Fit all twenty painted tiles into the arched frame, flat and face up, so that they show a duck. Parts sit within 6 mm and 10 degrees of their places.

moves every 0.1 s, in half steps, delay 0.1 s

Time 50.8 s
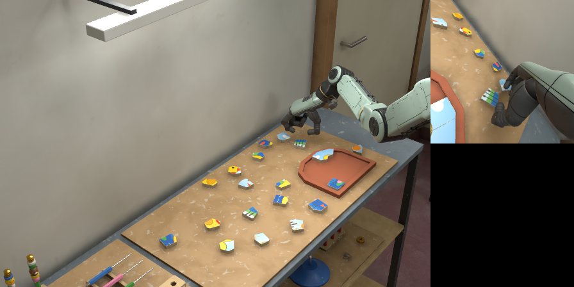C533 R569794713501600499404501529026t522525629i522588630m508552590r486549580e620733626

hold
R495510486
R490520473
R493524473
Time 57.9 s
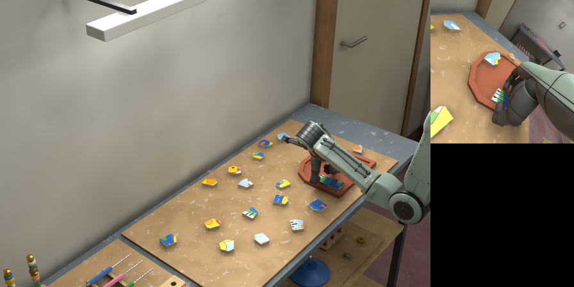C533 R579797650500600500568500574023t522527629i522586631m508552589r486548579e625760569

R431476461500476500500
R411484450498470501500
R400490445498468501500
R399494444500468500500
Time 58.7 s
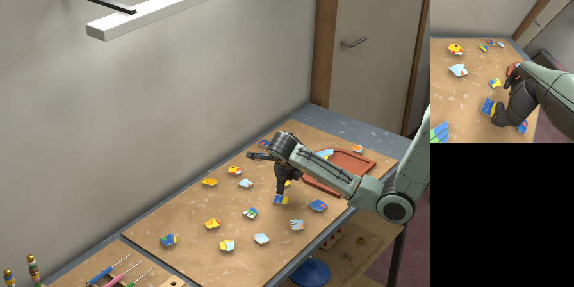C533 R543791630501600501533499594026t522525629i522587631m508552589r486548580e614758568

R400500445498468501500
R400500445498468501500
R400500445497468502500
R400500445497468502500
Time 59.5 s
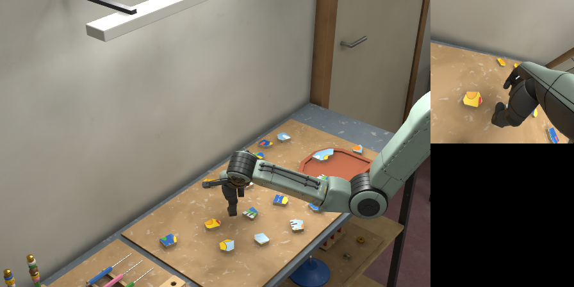C533 R499791605501600500485500599026t522525629i522587631m508552589r486548580e591750564

R403502446498468501500
R402502447498468501500
R402506447500468503500
R408508450500470503500
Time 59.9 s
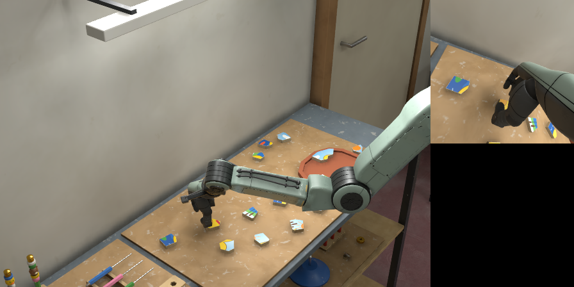C533 R478791593501600500462500592026t522525629i522587631m508552589r486548580e578742562

R428512460500476503500
R449514472500482503500
R475512486
R493504497
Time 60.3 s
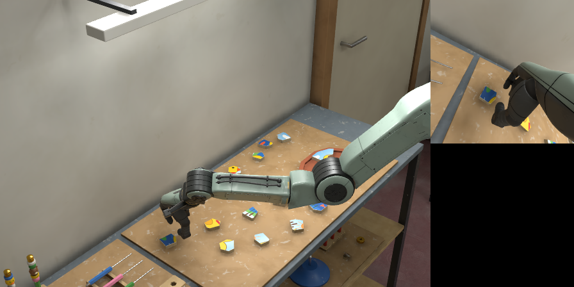C533 R461794584501600501445500584026t522525629i522587631m508552589r486548580e567734559

hold
R501500504498500501500
hold
R500500500
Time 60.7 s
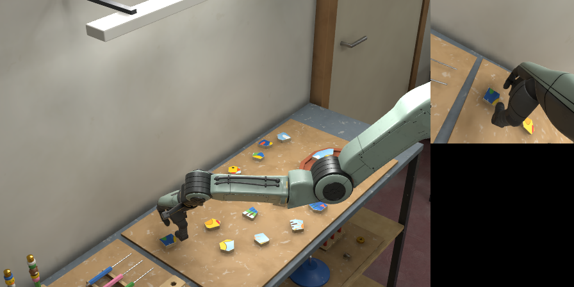C533 R460795584500600500444500583026t522525629i522587631m508552589r486548580e567733559

R499502498
R489508491
R478516486
R479522488
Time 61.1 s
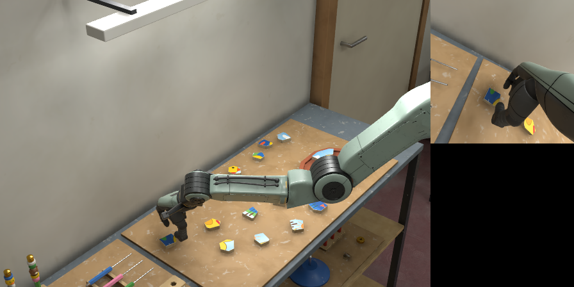C533 R459796583500600500444500583026t522525629i522587631m508552589r486548580e566732559

R487524492
R495522496
R499518498t500502500i500498500
R500510500t500505500i500495500
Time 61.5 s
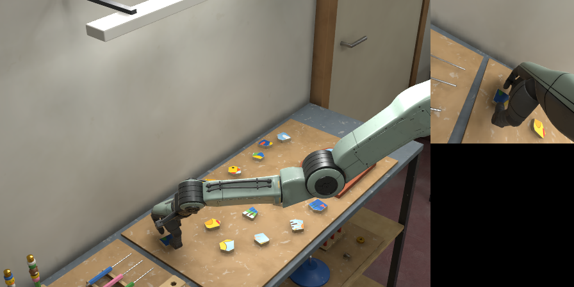C533 R456801581500600500444500583026t522525629i522587631m508552589r486548580e561727558

R500504500
Ri501495500
Rt501502500i501495500
Rt500498499i500499499
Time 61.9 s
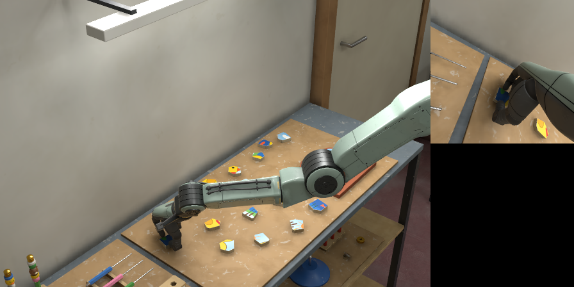C533 R456802581500600500444500583019t522529629i523582631m508552589r486548580e561727558

Rt500501499i500497498m500500499r500500499
Rt500504498i500496497m500500496r500500496
hold
Rt500506498i501493498m500500496r500500496
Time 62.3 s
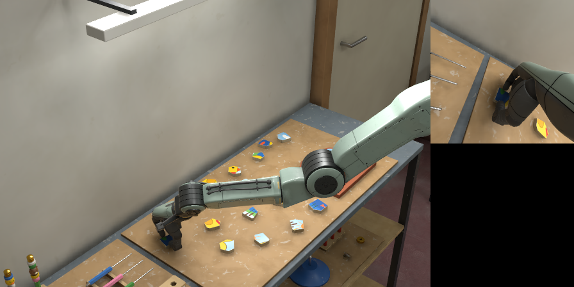C533 R456802581500600500444500583019t522529629i523582630m508552587r486548577e561727558

R500496500m500500496r500500497
R498490501m500500496r500500497
R500480500m500500496r500501497
R504472502
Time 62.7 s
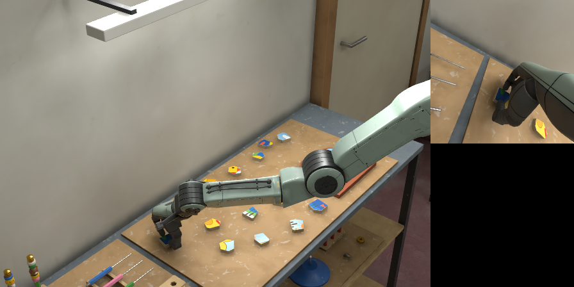C533 R456801581500600500444500583019t522529629i523582631m508552582r486548573e561727558

R517470510500494500500m500500496r500501497
R532474517500488500500
R545480522500484500500m500501497r500501497
R557486528500480500500
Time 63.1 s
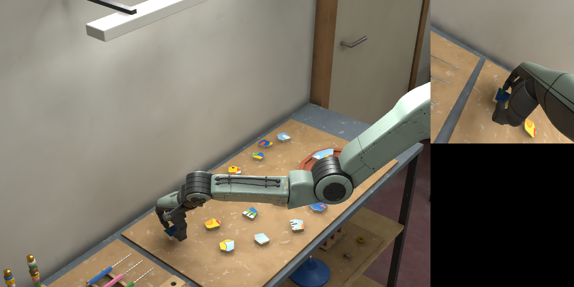C533 R461795583500600500439500580019t522529629i523582631m508552578r486550570e567734560

R562492532500476500500
R567494536499474498500m500501499r500502499
R580496541499470498500
R592496548500466500500
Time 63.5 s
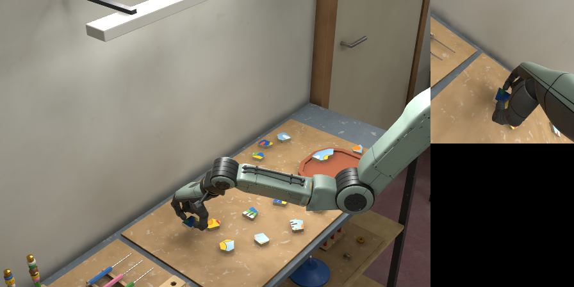C533 R475792590500600500425500567020t522529629i523582631m508554576r486551568e583746564

R600498552500464500500
R604498554499462498500
R607500554499460498500
R608502556499460498500
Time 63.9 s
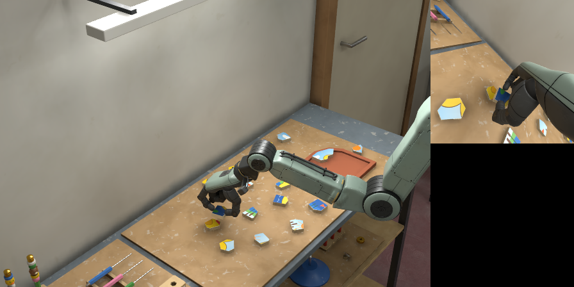C533 R498792602500600500410499543020t522529629i523582631m508554576r486552567e604755568

R605502556499462498500
R601502553499462498500
R583502544499468498500
R559502532500478497500
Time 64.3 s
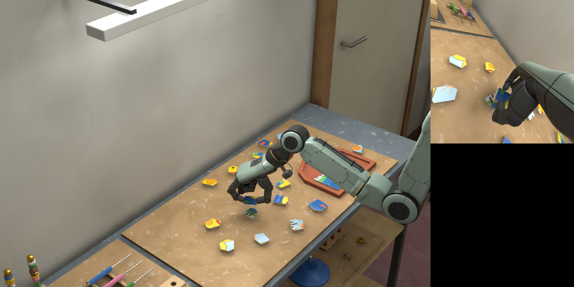C533 R520792613499600500401499515020t522529629i523582631m508554576r486552567e620759569

R532502517500488497500
hold
R501500502
hold
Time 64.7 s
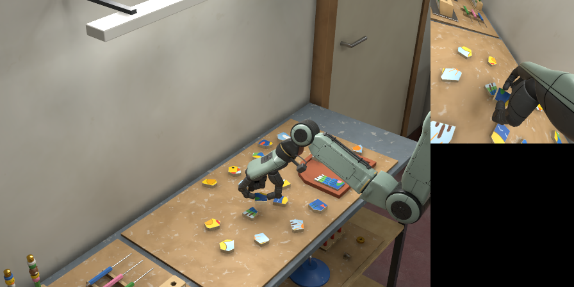C533 R526792616500600500400500507020t522529629i523582631m508554576r486552567e623759569

hold
R500502500
Re502494499
Re503486498
Re505480497
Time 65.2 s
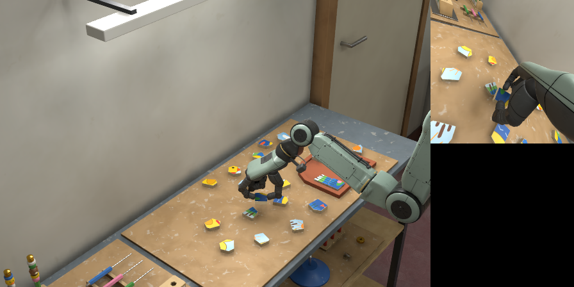C533 R526792616500600500400500507020t522529629i523582631m508554576r486552567e623759569

R500502500e505478497
Re507474495
Re507468495
Re507464495
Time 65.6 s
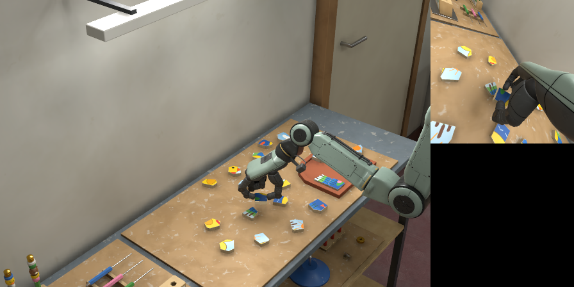C533 R526792616500600500400500507020t522529629i523582631m508554576r486552567e624754569

Re507462495
Re507462495
Re507462495
Re505462497
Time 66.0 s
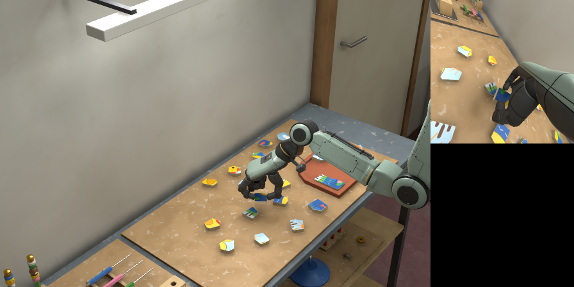C533 R526792616500600500400500507020t522529629i523582631m508554576r486552567e625746568

Re503460498
Re503460498
Re502460499
R500498500e502460499
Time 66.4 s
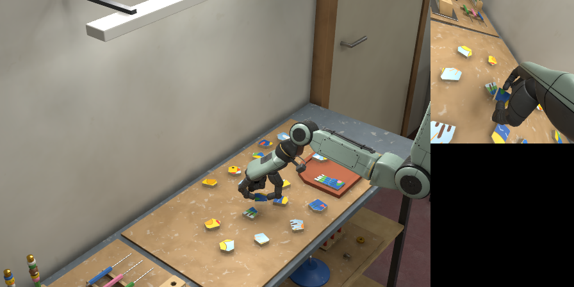C533 R526792616500600500400500507020t522529629i523582631m508554576r486552567e625737567

Re500464500
Re500472500
Re500478500
R500498500e500482500
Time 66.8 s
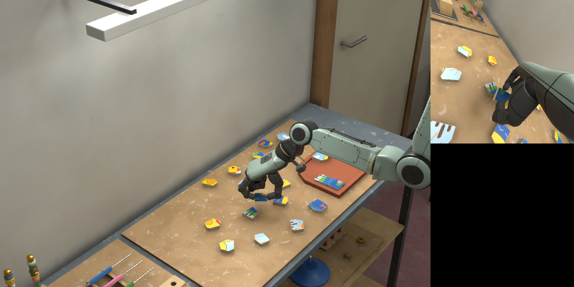C533 R526792616500600500400500507020t522529629i523582631m508554576r486552567e625729567

Re500488500
hold
hold
hold
R522498511500492500500
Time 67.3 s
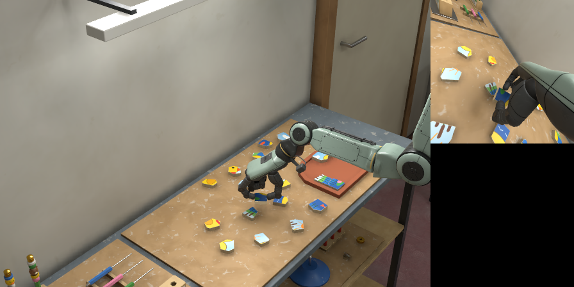C533 R526792616500600500400500507020t522529629i523582631m508554576r486552567e625726568

R550498526500482500500
R578498541500472500500
R599498550500464500500
R607500554500460500500
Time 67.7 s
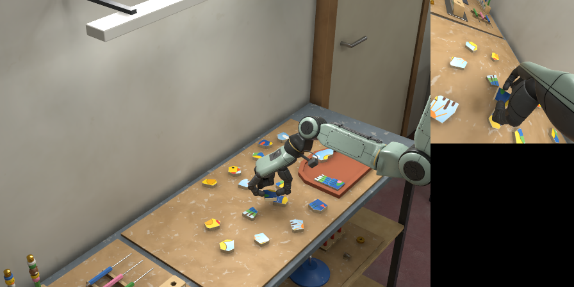C533 R536792621500600500400500494020t522529629i523582631m508554576r486552567e627727568

R608502556499460498500
R608500556499460498500
R608500556500460497500
R608502556499460496500
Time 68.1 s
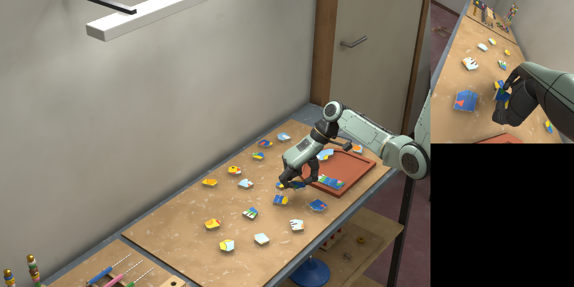C533 R560792633498600500406498465020t522529629i523582631m508554576r486552567e629726574

R608502556499460496500
R605502556499460496500
R600506552499462496500
R579508542499470496500
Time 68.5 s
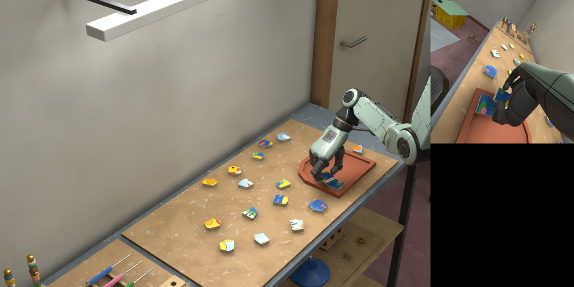C533 R584793645498600500421499438020t522529629i523582631m508554576r486552567e629723586

R554508528500478497500
R529506514
hold
hold
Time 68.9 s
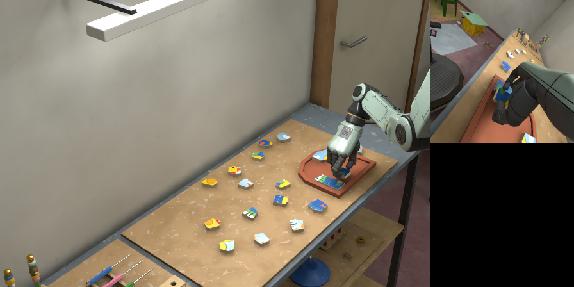C533 R596794652499600500433499426020t522529629i523582631m508554576r486552567e630721595

hold
R500504500499500498500
R501510502
R501512502
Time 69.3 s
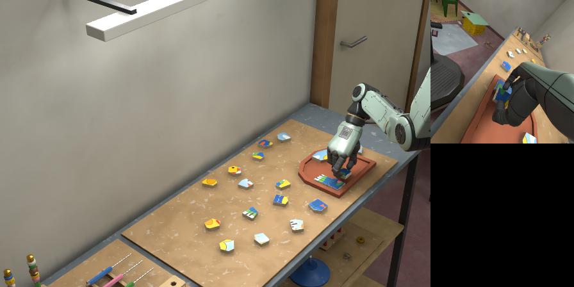C533 R597795652500600500433500426020t522529629i523582631m508554576r486552567e630720595

R500514500
R500514500
R500510500
R499508496
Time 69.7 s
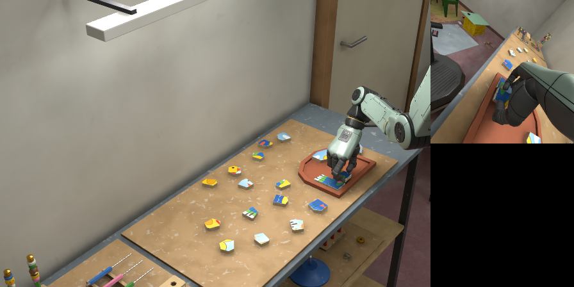C533 R597798652500600500433500426020t522529629i523582631m508554576r486552567e630720597

R500506493
R500502493
Rt499504498i501494498
R500500497t500501499i501498499
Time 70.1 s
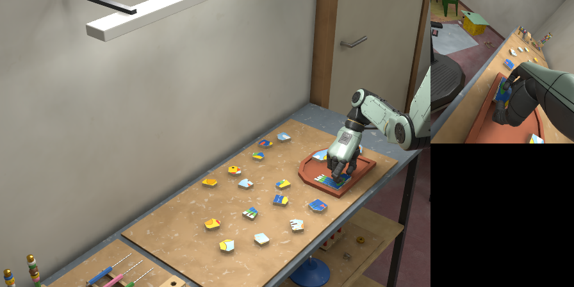C533 R597799651500600500433500426020t522529629i523582631m508554576r486552567e630720596

Rt500499500i500501500
hold
Rt500498500i499501500
Rt500497500i499504500m500499504r500498504
